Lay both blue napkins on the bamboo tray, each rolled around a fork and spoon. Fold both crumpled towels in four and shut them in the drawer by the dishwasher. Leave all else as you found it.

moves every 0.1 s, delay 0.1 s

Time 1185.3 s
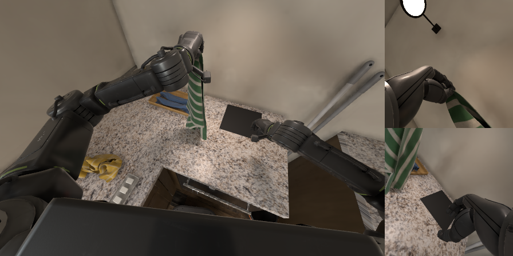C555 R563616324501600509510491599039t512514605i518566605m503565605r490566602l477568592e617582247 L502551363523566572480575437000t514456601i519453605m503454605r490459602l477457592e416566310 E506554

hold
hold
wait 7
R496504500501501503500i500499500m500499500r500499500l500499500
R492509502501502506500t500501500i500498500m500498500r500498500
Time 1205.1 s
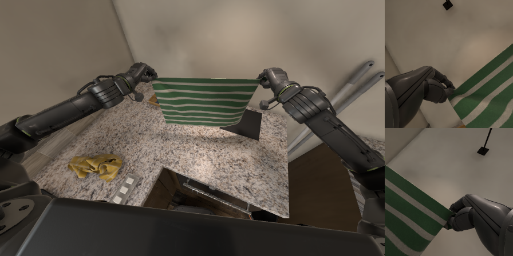C555 R560574356492573568497432573000t509547599i519541604m503551606r490541602l477543592e614582257 L458576366536572560482568429000t514456601i519453606m502456605r490460602l477458592e379567276 E506554

Lt503476484
Li497523489m500509495
hold
hold
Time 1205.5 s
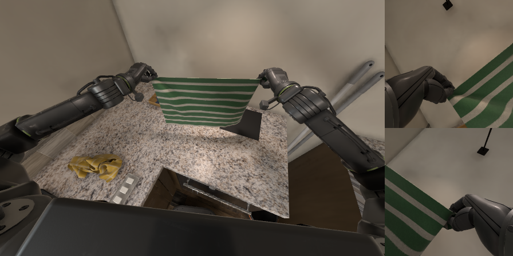C555 R560574356492573568497432573000t509547599i519541604m503551606r490541602l477543592e614582257 L458576366536572560482568429000t514455601i519451607m504456605r490461602l477459592e379568276 E506554

hold
hold
hold
hold
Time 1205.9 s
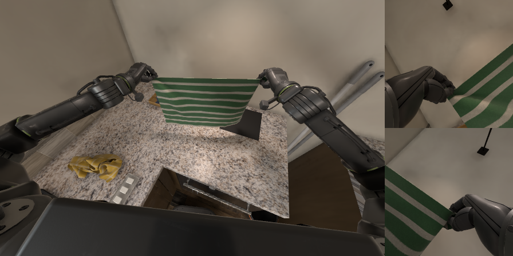C555 R560574356492573568497432573000t509547599i519541604m503551606r490541602l477543592e614582257 L458576366536572560482568429000t514455601i520452607m503455605r490461602l477459592e379567276 E506554

hold
hold
hold
hold
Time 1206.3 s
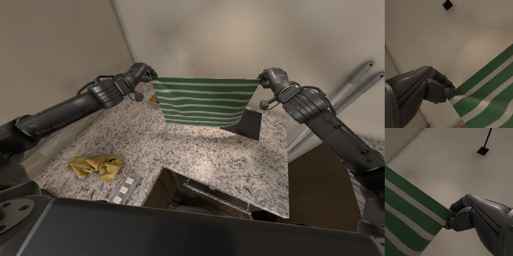C555 R560574356492573568497432573000t509547599i519541604m503551606r490541602l477543592e614582257 L458576366536572560482568429000t514455601i520452607m503455605r490461602l477459592e379567276 E506554

hold
hold
hold
hold
